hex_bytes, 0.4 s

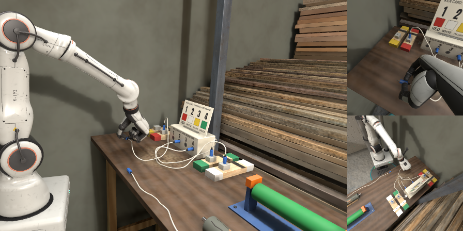R -208 395 1087, -49 85 17, 76 33 56, 0, tips 25 52 154, 26 80 156, 9 64 89, -14 61 79, -31 60 72. Base. Camera 443, 1 24 97, 100 -5 0

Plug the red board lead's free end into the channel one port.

7BC9B77276F37FACEFFFF80080E7FF7FF7EF7F3800800800800800800800800800800800800
